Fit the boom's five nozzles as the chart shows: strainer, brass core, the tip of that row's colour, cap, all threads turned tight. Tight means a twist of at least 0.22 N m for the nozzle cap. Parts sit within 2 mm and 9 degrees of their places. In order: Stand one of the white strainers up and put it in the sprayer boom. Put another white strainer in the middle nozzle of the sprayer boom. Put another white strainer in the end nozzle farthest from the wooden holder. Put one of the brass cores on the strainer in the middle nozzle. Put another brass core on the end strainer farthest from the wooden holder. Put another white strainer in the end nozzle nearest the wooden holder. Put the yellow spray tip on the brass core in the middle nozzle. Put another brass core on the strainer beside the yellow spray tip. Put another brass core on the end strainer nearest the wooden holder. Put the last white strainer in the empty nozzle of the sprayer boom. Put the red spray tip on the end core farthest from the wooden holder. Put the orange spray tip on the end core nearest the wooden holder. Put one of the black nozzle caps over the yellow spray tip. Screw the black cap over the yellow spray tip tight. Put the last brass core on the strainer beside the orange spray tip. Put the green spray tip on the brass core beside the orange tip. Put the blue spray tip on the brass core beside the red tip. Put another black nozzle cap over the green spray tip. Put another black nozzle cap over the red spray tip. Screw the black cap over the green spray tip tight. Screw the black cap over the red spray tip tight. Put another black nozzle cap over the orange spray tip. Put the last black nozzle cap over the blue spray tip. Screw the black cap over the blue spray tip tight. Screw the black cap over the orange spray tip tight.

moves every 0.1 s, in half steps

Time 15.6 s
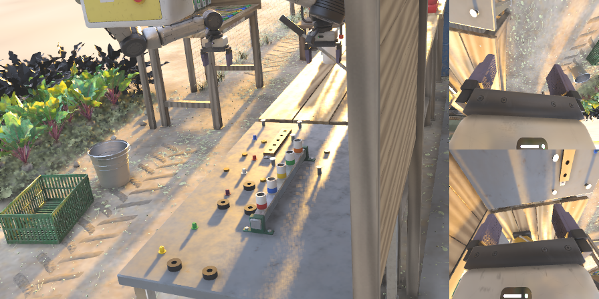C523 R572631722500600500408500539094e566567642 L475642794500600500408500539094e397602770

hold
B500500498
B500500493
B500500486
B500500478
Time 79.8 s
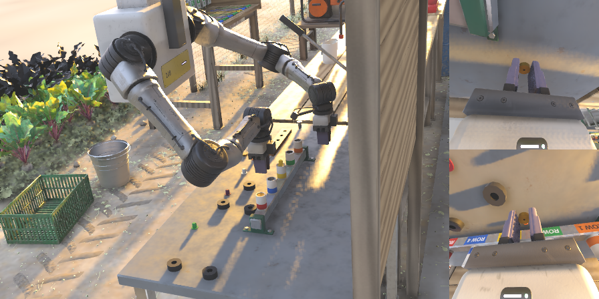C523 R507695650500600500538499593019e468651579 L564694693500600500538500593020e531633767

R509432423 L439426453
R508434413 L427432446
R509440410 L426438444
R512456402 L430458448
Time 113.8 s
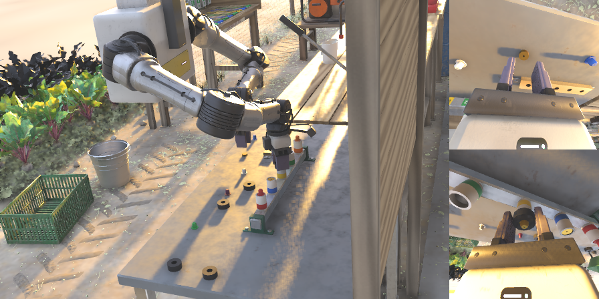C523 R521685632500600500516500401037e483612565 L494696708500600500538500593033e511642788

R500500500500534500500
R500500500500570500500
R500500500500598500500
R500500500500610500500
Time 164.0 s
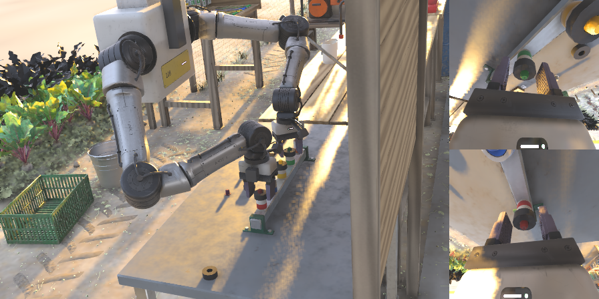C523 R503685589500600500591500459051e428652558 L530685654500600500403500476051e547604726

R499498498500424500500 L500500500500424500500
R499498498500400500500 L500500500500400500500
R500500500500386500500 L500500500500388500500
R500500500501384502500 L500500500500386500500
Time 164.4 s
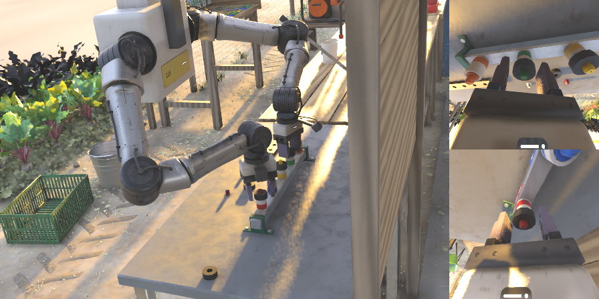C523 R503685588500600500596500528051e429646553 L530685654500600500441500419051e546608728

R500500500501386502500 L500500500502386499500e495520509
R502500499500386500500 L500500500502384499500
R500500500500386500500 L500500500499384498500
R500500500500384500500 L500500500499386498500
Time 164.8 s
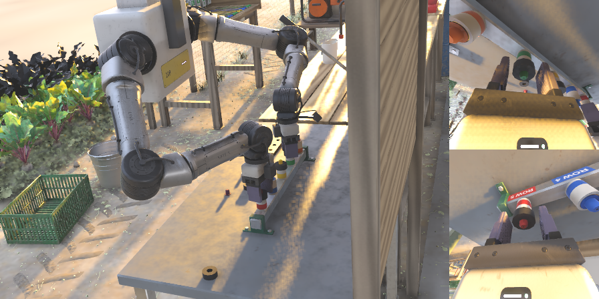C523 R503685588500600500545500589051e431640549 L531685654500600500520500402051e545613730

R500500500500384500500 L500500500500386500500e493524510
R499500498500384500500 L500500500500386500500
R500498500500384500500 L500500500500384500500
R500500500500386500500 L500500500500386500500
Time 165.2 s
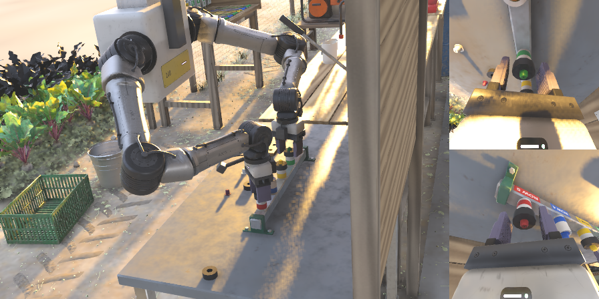C523 R503685588500600500465500594051e433634546 L530684654500600500585500447051e543619732

R500500500501386502500e511472486 L500502500500386500500
R500500500501384502500 L500500500500386500500e490526507
R500498500500384500500 L500500500500384500500
R500500500500386500500 L500500500500386500500
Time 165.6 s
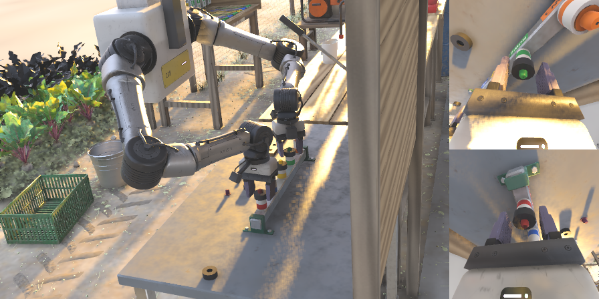C523 R503685588500600500407500538051e435629544 L531685654500600500597500526051e541625734

R500500500500386500500 L498500501500386500500
R500500500500384500500 L500500500500386500500e486528504
R500500500500384500500 L500500500500386500500
R500500500500384500500 L499500498500386500500
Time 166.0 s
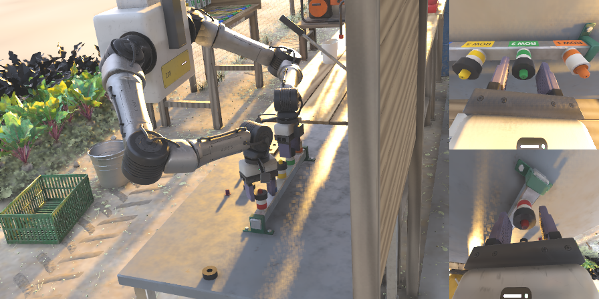C523 R503685588500600500409499458051e437625542 L531684654500600500547500588051e538632735

R500500500500386500500 L497500499500386500500
R500498500500390500500 L500502500500384500500
R500500500500410500500 L500500500500384500500e478532501
R500500500500436500475 L500500500502390499500
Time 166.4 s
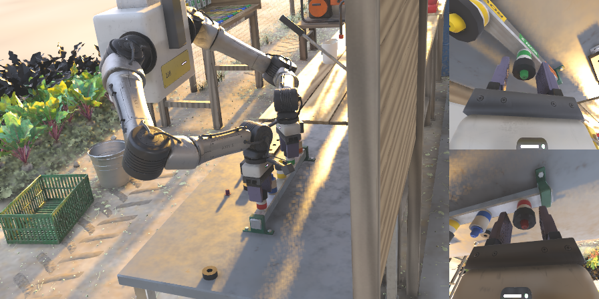C523 R503685588500600500458500409051e438622541 L530684654500600500468500595051e533639736

R500502500500466500500 L500500500502412499500
L500502500500436500475
R500502500 L500502500500466500500
L500502500
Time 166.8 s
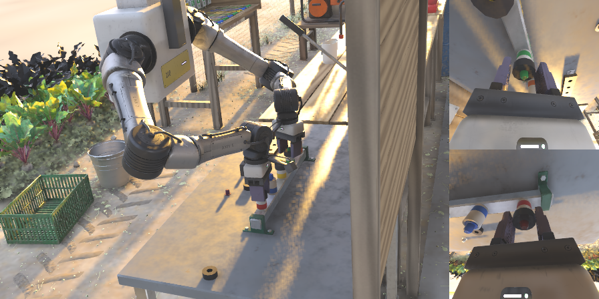C523 R503685588500600500467500405038e439621541 L530685654500600500434500576045e530644735

hold
hold
hold
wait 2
R500500500500526500500 L500502500500526500500
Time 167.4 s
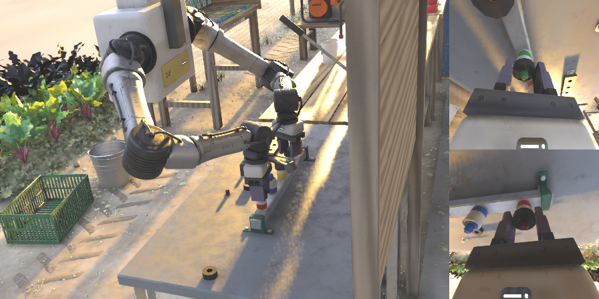C523 R503685588500600499467500406037e439621541 L530685654500600500434500575037e530644735

R500500500500554500500 L500502500500554500500
R500500500500582500500 L500502500498580501500e521470503
R500500500500598500500 L500502500498598501500
R500500500500606500500 L500500500500608500500
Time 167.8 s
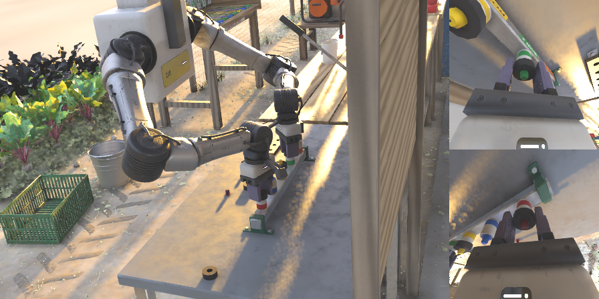C523 R503685588500600500424499435037e438624542 L530685654499600500480500598037e533639736

R500500500500608500500e495512504 L500500500500608500500
R500500500500610500500 L500500500500608500500
R500500500500610500500 L500500500500608500500
R500500500500610500500 L500500500498608501500e520464495
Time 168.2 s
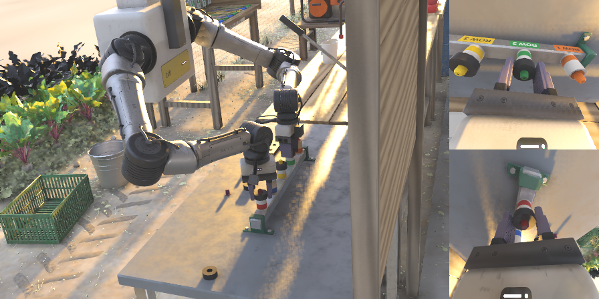C523 R503685588499600500400499506037e436627543 L530685654500600500554500584037e537632735

R500500500499608498500 L500500500498608501500
R500500500499608498500 L500500500500608500500
R500500500500608500500 L500500500500608500500
R500500500500610500500 L500500500500608500500
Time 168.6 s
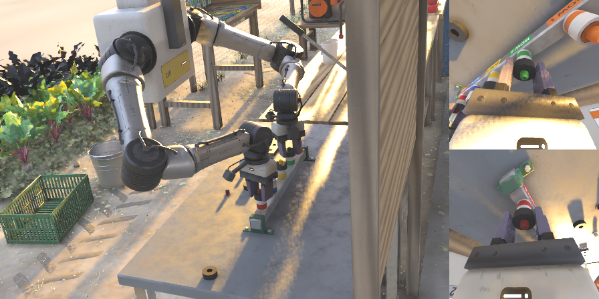C523 R503685588499600500433500574037e434631545 L530685654500600500597500522037e541626734

R501500502500610500500 L501500502500608500500e515466493
R501500502500610500500 L501500502500608500500
R500500500500608500500 L503500501501608502500
R500500500500608500500e492518510 L503500501501608502500
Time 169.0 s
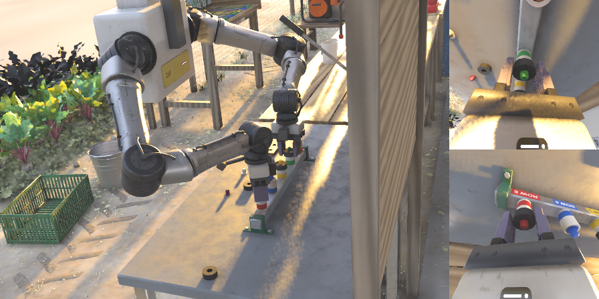C523 R503685588499600500505500600037e432636547 L530685654500600500585500448037e543620732

R500500500500610500500 L503500501500608500500
R500498500500610500500 L503498501500608500500
R500498500500608500500 L503498501500604500500
R500498500500608500500 L503498501500590500500
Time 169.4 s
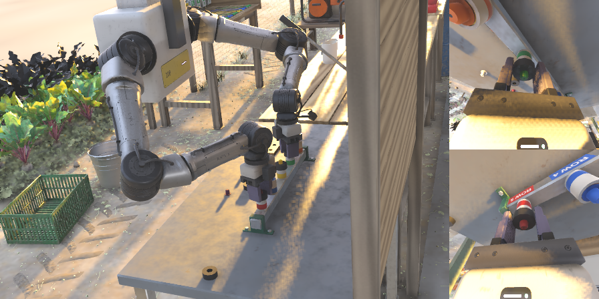C523 R503685588500600501574500568037e431641550 L530685654500600500526500403037e545615731

R500498500500606500500 L503498501500574500500e507476490
R500498500500592500500 L503498501500558500500
R502500499500574500500 L503498501500548500500
R500500500500558500500 L503498501500538500500
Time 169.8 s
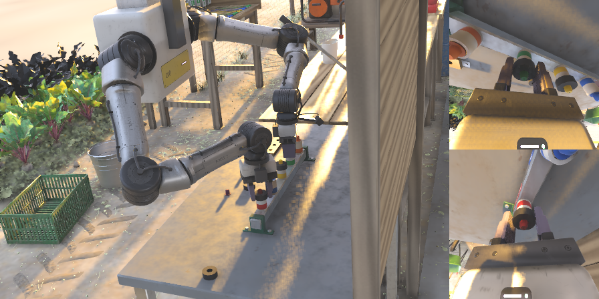C523 R503685588500600501599500510037e429647554 L530685654500600500481500402037e546611729

R500500500500550500500 L503498501500530500500
R500500500500544500500 L503498501500518500500
R502500499500536500500e500506504
R500500500500522500500
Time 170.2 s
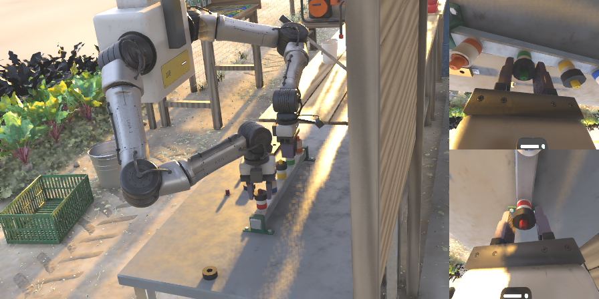C523 R503685588500600501599500484038e428649556 L530685654500600500467500406037e546610729

hold
hold
R500500500500502500512 L503498501499510498500
L503498501499522498500
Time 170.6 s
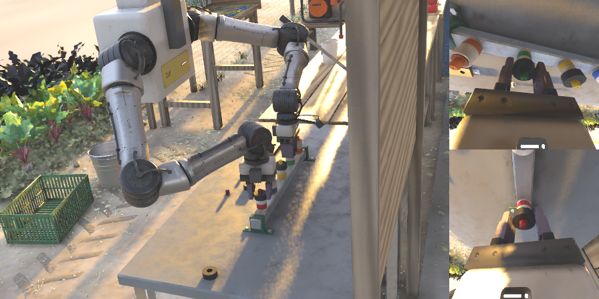C523 R503685588500600501598500478038e428649556 L530685654500600500466500406037e546610729

L503498501500528500500
L503498501500528500500
L503498501500528500500
R503496501 L503498501500526500500
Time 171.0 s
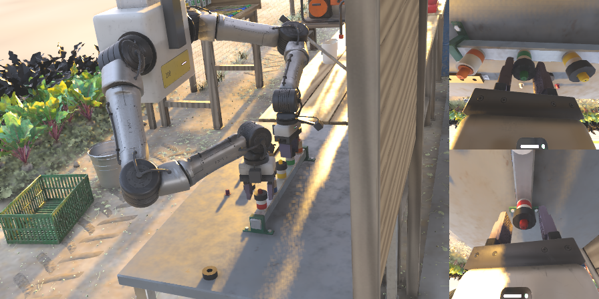C523 R503685588500600500597500477050e428649556 L530685654500600500448500415037e546609728

R500482500 L503498501500518500500
R497468495500496500500
R486458478500478500500
R472460458500460500500
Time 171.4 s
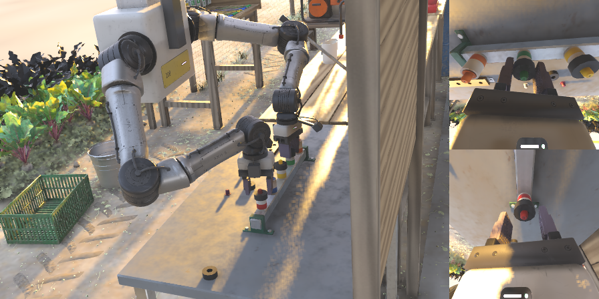C523 R502681587500600501598500480050e428646553 L530685654500600500439500421037e546609728

R457480436500442500500
R450504424500432500500
R445522419500426500500
R446532421500426500500
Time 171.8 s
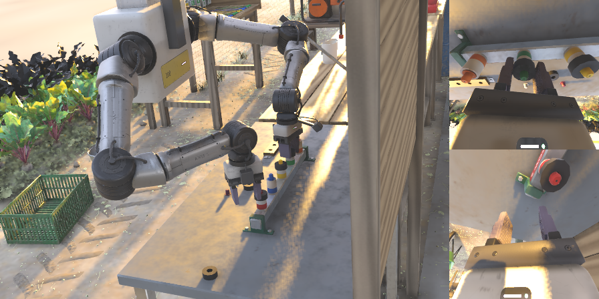C523 R493678574500600500598500522050e415633544 L530685654500600500439500421037e546609728

R446536421500426500500
R448536420500426500500
R448536420500426500500
R446536421500426500500
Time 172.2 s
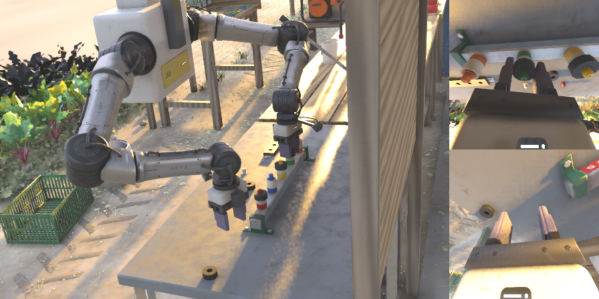C523 R480686555500600501568500573050e403621539 L530685654500600500439500421037e546609728

R446536421500428500500
R449534422497428499500
R455532430497436499500
R463526442500446500500
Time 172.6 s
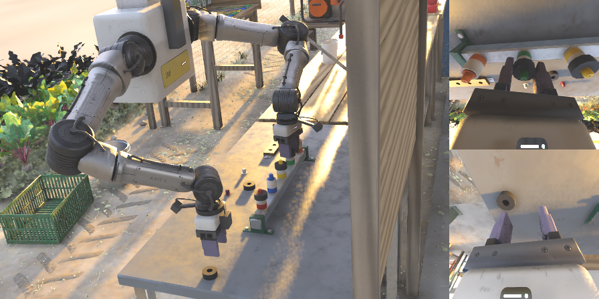C523 R470693539500600500525500597050e396611537 L530685654500600500439500421037e546609728

R472518458500460500500
R483512473500472500500
R492506488
R499504498500496500500
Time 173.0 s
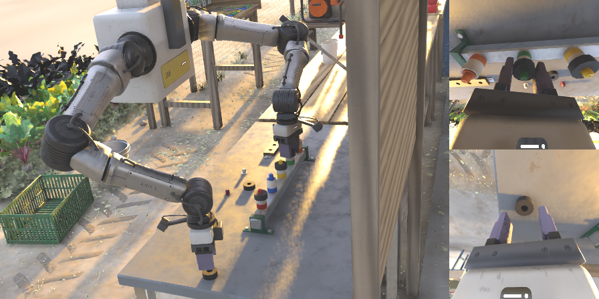C523 R465696533500600500504500600050e395609536 L530685654500600500439500421037e546609728

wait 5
R503500501
hold
hold
hold
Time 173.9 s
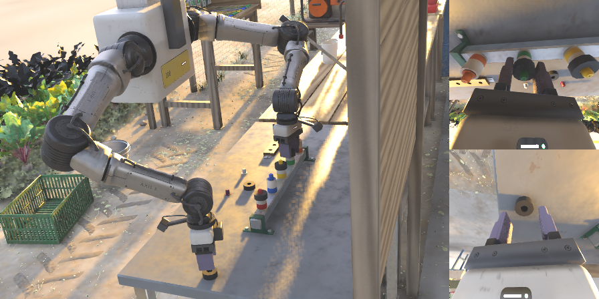C523 R465697533500600500504500600050e395609536 L530685654500600500439500421037e546609728

L503498501499514498500
L503498501499530498500
R503500501 L503498501500540500500
L503498501500540500500
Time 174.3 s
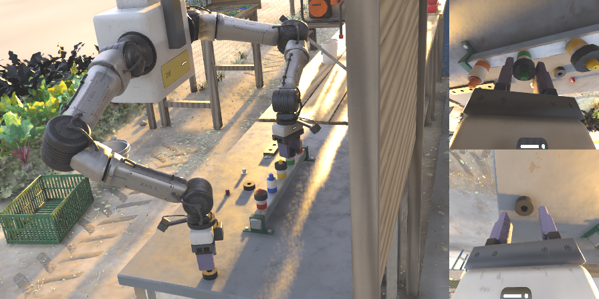C523 R465697533500600500504500600050e395609536 L530685654500600500424500435037e547608728

L503498501500540500500
L503498501500538500500e502484490
L501498502500526500500
R501500502
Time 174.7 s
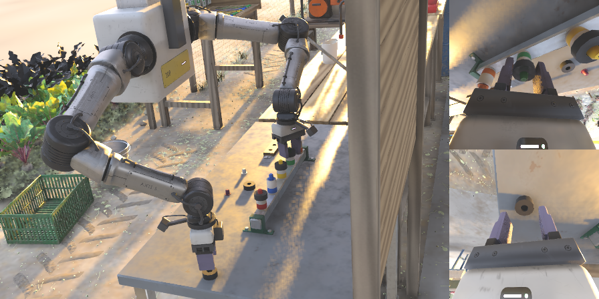C523 R466696533500600500504500600050e395609536 L531685653500600499414500450037e547606727

hold
hold
L500498504502504499513
hold
hold
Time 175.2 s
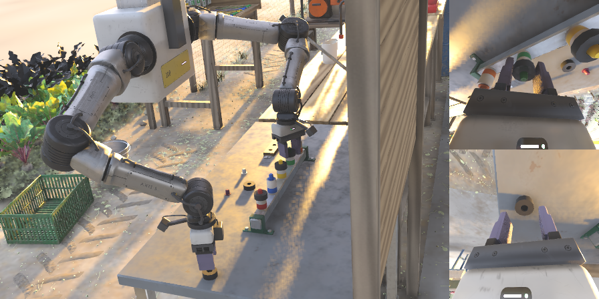C523 R465696533500600500504500600050e395609536 L531685654500600500413500451041e547606727

hold
L499500498
hold
L499490498
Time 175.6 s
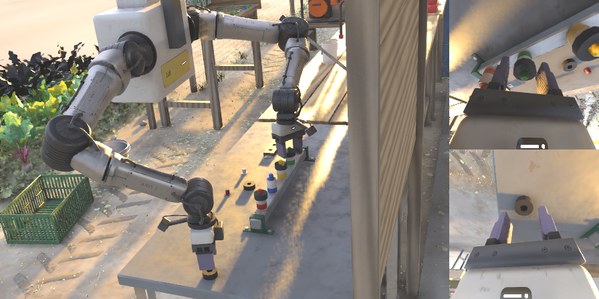C523 R466696533500600500504500600050e395609536 L531685654501600500412501452050e547605726

L500472500
L496452500500488500500
L488438497500468500500
L474444492500442500500
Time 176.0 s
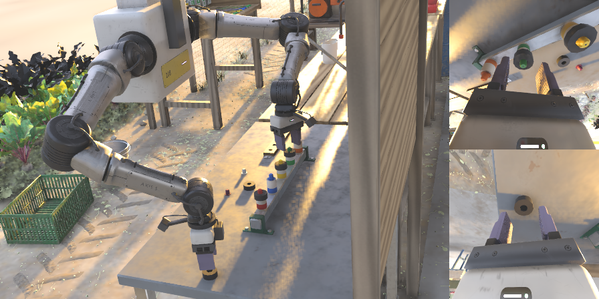C523 R466696533500600500504500600050e395609536 L529676654501600500418501443050e548601728

L464466488500414500500
L455494488500396500500
L452512487500390500500
L452524487500390500500e490540478
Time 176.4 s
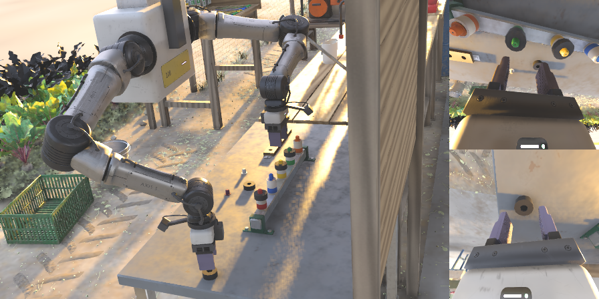C523 R466696533500600500504500600050e395609536 L521673651500600500472500404050e547605725

L455534488500390500500
L455540488500388500500
L452544487500388500500
L452544487500388500500
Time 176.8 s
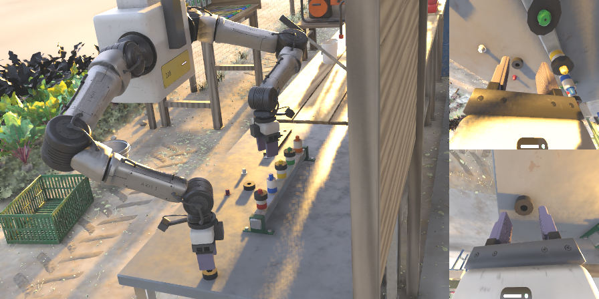C523 R466696533500600500504500600050e395609536 L512681648500600500548500412050e543616721

L454544486500390500500
L455542488500390500500
L455544488500390500500
L457540487499396498500
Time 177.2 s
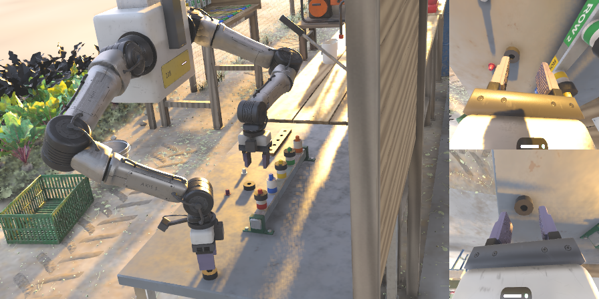C523 R466696533500600500504500600050e395609536 L503689646500600500593501463050e536631719

L462536489499410498500e464556492
L470526492500430500500
L480518496500450500500
L490512498500470500500
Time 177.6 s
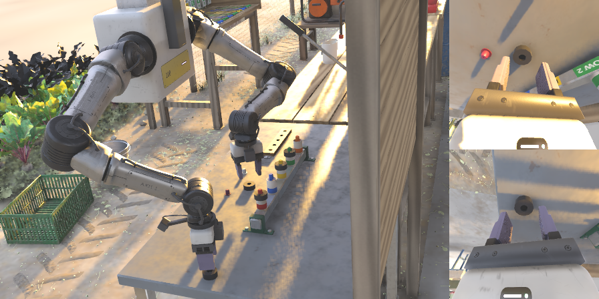C523 R466696533500600500504500600050e395609536 L496695644500600500598500521050e530641718

L495504498
L499500498500498500500
L500500500500500500500
hold
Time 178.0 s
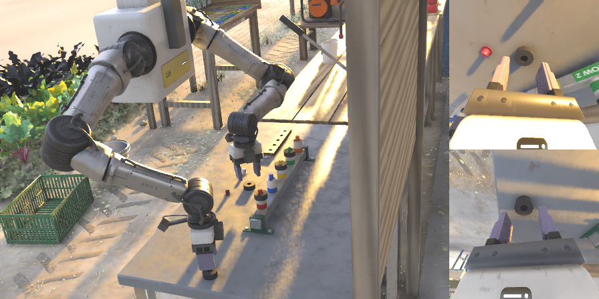C523 R466696533500600500504500600050e395609536 L495696644500600500595500530050e529642718

R500508500 L500508500
R500522500 L500522500
R500536500 L500536500
R498540501 L499540503
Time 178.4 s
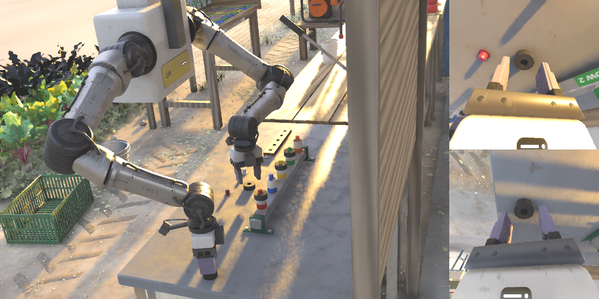C523 R466700533500600500504500600050e396612537 L495700644500600500595500530050e528644718

R500536500 L500536500
R500526500 L500526500
R502514499500500500476 L500514500500500500476
L500504500
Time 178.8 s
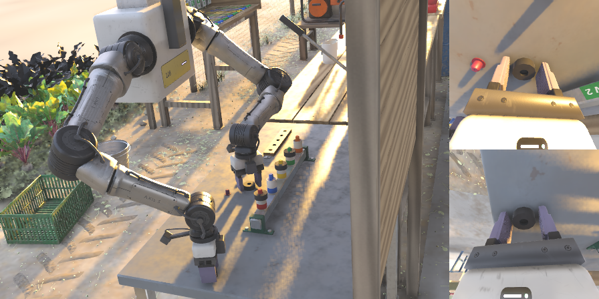C523 R466706533500600500504500600050e397616538 L495706644500600500595500530050e526646718

R500500500
hold
hold
hold
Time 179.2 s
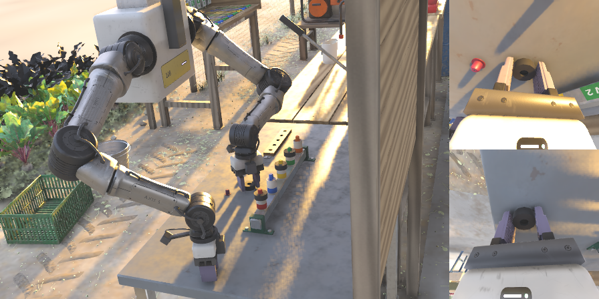C523 R465706533500600500504500600038e397616538 L495706644500600500595500530038e526646718

hold
hold
R500492500 L500492500
R500478500 L500478500
R505458506500490500500 L508458503500492500500
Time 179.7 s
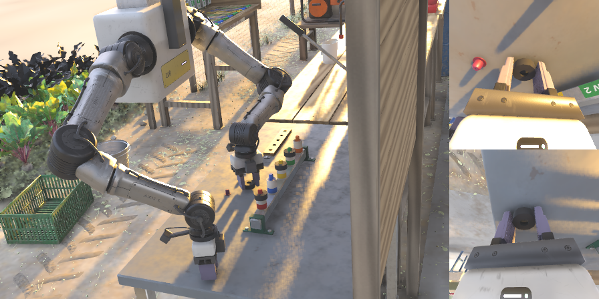C523 R465705533500600500504500600037e396615538 L495705644500600500595500530038e526646718

R514444520500474500500 L518442511500478500500
R529442544500448500500 L536434525500456500500e523478536
R542450569500418500500 L557438542500432500500
R553458586500398500500 L572440553500414500500
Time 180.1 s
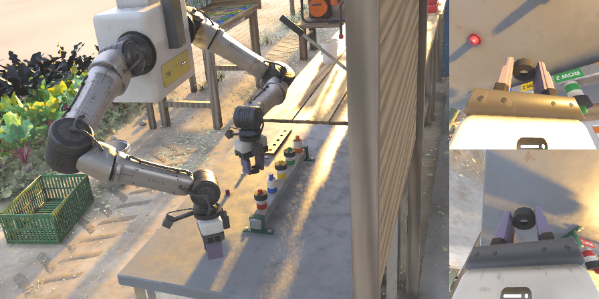C523 R469694539500600500478500598037e397611537 L500693647500600500586500550038e530642725

R555460591500392500500 L577442557500408500500
R554460590500392500500 L576442555502408499500
R554460590501392502500 L578444555502406499500e508486567
R554460590501392502500 L580454556500402500500e506488566
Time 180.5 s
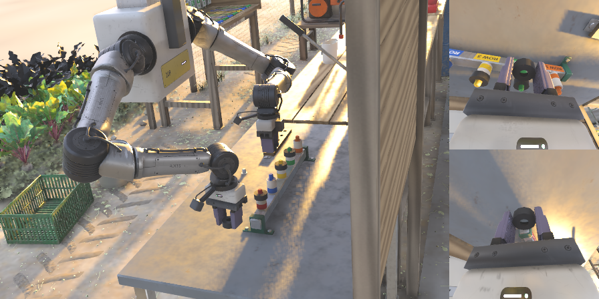C523 R480686557500600500416500554037e406619538 L516681659500600500538500593038e532640740

R554460590500392500500 L585470560500398500500e499494569
R552462590500392500500 L580486560500402500500e491500561
R552466589500392500500 L570494552502414499500e488500552
R553476588500392500500 L555500539502432499500e491500537
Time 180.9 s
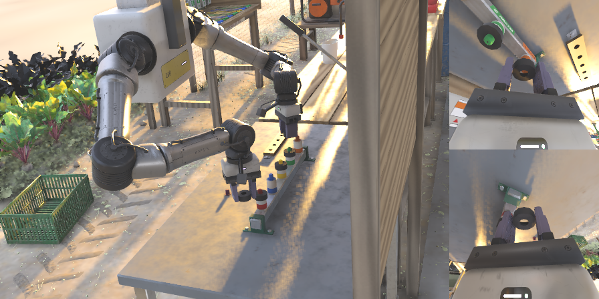C523 R493677578500600499404500471037e421627540 L534675672500600500462500593038e531639753

R556486589502392499500 L538500526500452500500
R554496590502392499500 L523502516500472500500
R554500590500392500500
R549500583500400500500 L503500501499498498500
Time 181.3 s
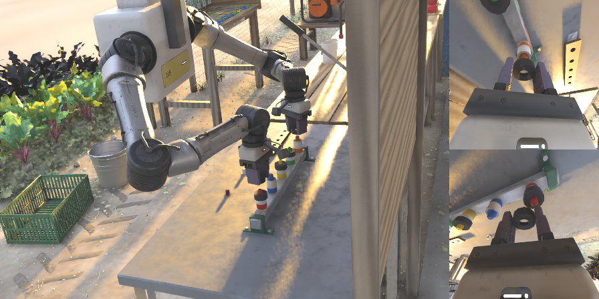C523 R504675597500600500452500412037e440633547 L540675676500600500441500581038e530639756

R544500572500412500500
R532500556500432500500 L500500500500500500500
R522500538500452500500 L497500499
R514500522502472499500
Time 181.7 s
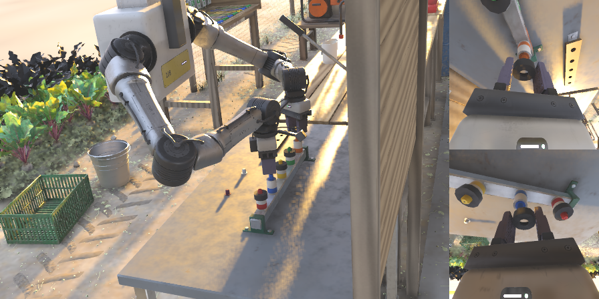C523 R511675609500600500502500400037e453634553 L540675676500600500441500581038e530639756

R506502508502488499500
R501500502500496500500
hold
hold
